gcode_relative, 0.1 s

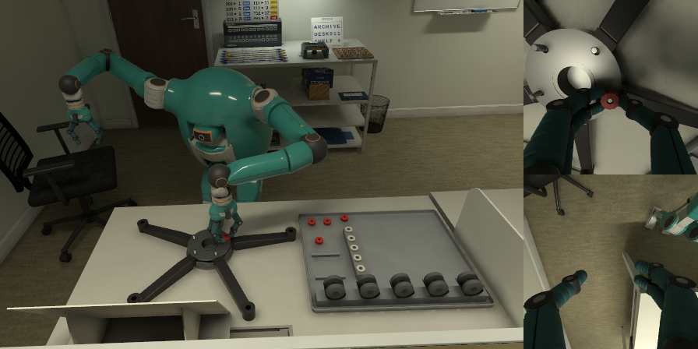R 284 -472 193, 1 0 -100, -35 94 0, 67, tips 0 -43 145, 12 41 147, -12 42 147. L 513 220 60, 1 0 -100, -74 68 -1, 17, tips 0 18 144, 12 -16 146, -12 -16 146. Base. Camera 1268 613 872, -78 -27 -56, -31 95 -3

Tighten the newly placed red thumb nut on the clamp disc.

T2 G91 G1 X0.2 Y0.0 Z1.0 A-0.1 B-0.2 C0.3 S2.2
T2 M100 (thumb) 0.0 5.3 3.8
T2 M100 (index) 0.0 -4.4 2.8
T2 M100 (middle) 0.0 -4.3 2.8
